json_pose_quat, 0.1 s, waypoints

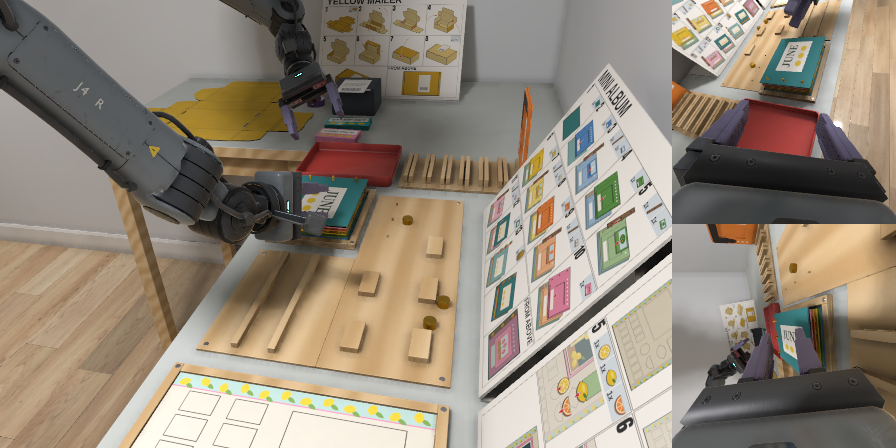R 203 -221 84, 79 48 -39, -24 -35 -91, 32. L 323 57 106, -14 -82 -55, -82 41 -40, 94. Base. Camera -50 -876 463, 34 79 -52, 90 -43 -5
{"right": {"position": [0.203, -0.221, 0.084], "rotation": [0.456, -0.759, 0.344, -0.314], "gripper": 0.032}, "left": {"position": [0.323, 0.057, 0.106], "rotation": [0.273, 0.384, -0.793, 0.386], "gripper": 0.094}, "base": [0.000, 0.000, 0.000]}

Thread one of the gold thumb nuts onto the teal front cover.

{"right": {"position": [0.263, -0.225, 0.074], "rotation": [0.290, -0.902, 0.254, -0.196]}, "left": {"position": [0.325, 0.057, 0.106], "rotation": [0.267, 0.382, -0.797, 0.385]}}
